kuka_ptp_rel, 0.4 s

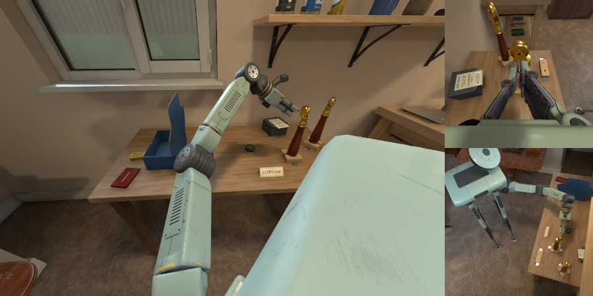R joints 40 90 48 55 79 81 40, 390 -705 1016, -57 -59 -57, -71 70 -2, 5. Torso joints 528. Base. Camera 213 -65 1271, 53 -60 -61, -75 -66 0

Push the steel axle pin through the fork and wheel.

PTP_REL {A1 2.27, A2 1.04, A3 0.31, A4 -2.59, A5 0.34, A6 -0.49, A7 3.61}
GRIP(0.0)
